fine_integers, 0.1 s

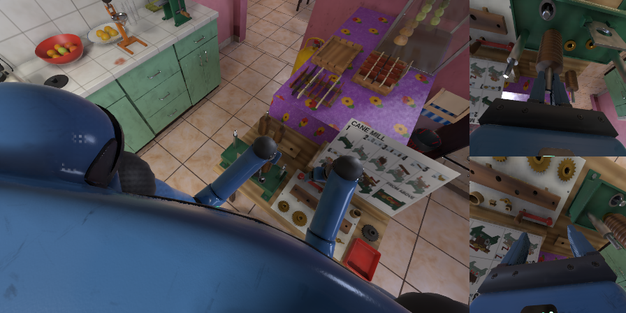R 446 -189 1013, 19 1 -98, -26 96 -4, 76. L 469 27 1022, 43 -11 -90, 26 97 1, 16. Base. Camera 89 26 1697, 41 19 -89, 41 -91 0
44628,-18909,101260,-3938,29251,-188,7594,46918,2735,102196,3539,26645,-728,1574,0,0,0

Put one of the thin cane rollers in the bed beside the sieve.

44606,-18886,101291,-3944,29228,-215,7594,46898,2707,101856,3534,26631,-731,3,3,-17,-1
